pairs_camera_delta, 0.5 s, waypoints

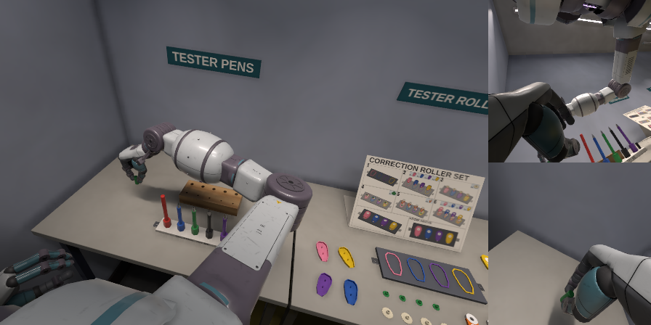R -417 56 907, -16 77 62, -91 -36 21, 1, tips 21 40 153, 24 70 155, 9 53 81. L -470 280 616, 71 -12 69, -28 86 43, 30, tips 22 -33 154, 30 -83 155, 6 -84 154. Base. Camera 1598, 8 -80 -60

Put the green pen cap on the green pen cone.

R: position x=+117 y=+8 z=-78 rotation rx=-1.7 ry=+13.2 rz=+10.2 grip=-1 thumb thumb_x=+1 thumb_y=+7 thumb_z=-2 index index_x=+1 index_y=-6 index_z=-2 middle middle_x=+0 middle_y=+2 middle_z=-2 | L: position x=+0 y=+0 z=+0 rotation rx=+0.0 ry=-0.1 rz=+0.0 grip=+1 thumb thumb_x=+0 thumb_y=+0 thumb_z=+0 index index_x=+0 index_y=+0 index_z=+0 middle middle_x=+0 middle_y=+0 middle_z=+0 | base forward=+0 left=+0 turn_left=+0.0
